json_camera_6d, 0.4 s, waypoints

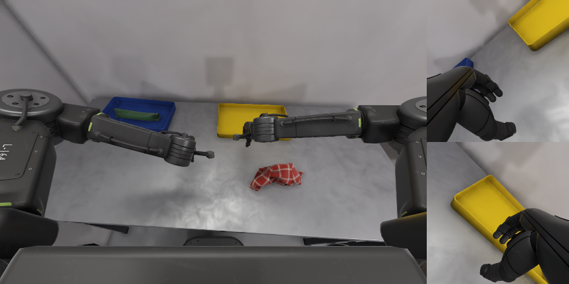R 134 -11 636, 0 58 81, 1 -81 58, 42, tips 12 12 105, 18 67 105, 3 67 105, -10 67 102, -23 69 92. L -81 44 597, 0 58 81, 10 81 -58, 42, tips 13 -12 104, 18 -67 105, 3 -67 105, -11 -67 102, -23 -68 92. Base. Head 0 54. Camera 1480, 0 -58 -81
{"right": {"position": [0.134, -0.011, 0.636], "rotation": [-1.000, -0.010, 0.002, 0.009, -0.814, 0.581], "gripper": 0.042, "thumb": [0.012, 0.012, 0.105], "index": [0.018, 0.067, 0.105], "middle": [0.003, 0.067, 0.105], "ring": [-0.010, 0.067, 0.102], "little": [-0.023, 0.069, 0.092]}, "left": {"position": [-0.081, 0.044, 0.597], "rotation": [0.995, -0.082, 0.056, 0.100, 0.810, -0.578], "gripper": 0.042, "thumb": [0.013, -0.012, 0.104], "index": [0.018, -0.067, 0.105], "middle": [0.003, -0.067, 0.105], "ring": [-0.011, -0.067, 0.102], "little": [-0.023, -0.068, 0.092]}, "base": [0.000, 0.000, 0.000], "head": [0.000, 0.949]}

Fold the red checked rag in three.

{"right": {"position": [0.134, -0.011, 0.636], "rotation": [-1.000, -0.009, 0.003, 0.009, -0.814, 0.581], "gripper": 0.042, "thumb": [0.012, 0.012, 0.105], "index": [0.018, 0.067, 0.105], "middle": [0.003, 0.067, 0.105], "ring": [-0.010, 0.067, 0.102], "little": [-0.023, 0.069, 0.092]}, "left": {"position": [-0.080, 0.044, 0.597], "rotation": [0.995, -0.082, 0.056, 0.100, 0.810, -0.577], "gripper": 0.042, "thumb": [0.013, -0.012, 0.104], "index": [0.018, -0.067, 0.105], "middle": [0.003, -0.067, 0.105], "ring": [-0.011, -0.067, 0.102], "little": [-0.023, -0.069, 0.092]}, "base": [-0.049, -0.104, -0.034], "head": [0.000, 0.949]}
